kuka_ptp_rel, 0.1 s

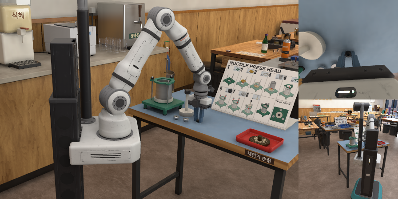R joints -21 27 118 0 35 -21, 485 164 14, -1 0 -100, 67 -74 0, 19. Torso joints 392. Base. Camera 49 -1415 656, 11 94 -32, 99 -11 3

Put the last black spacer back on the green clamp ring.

PTP_REL {A1 -0.43, A2 -2.04, A3 -0.05, A4 -0.01, A5 2.05, A6 0.44}
GRIP(0.0)
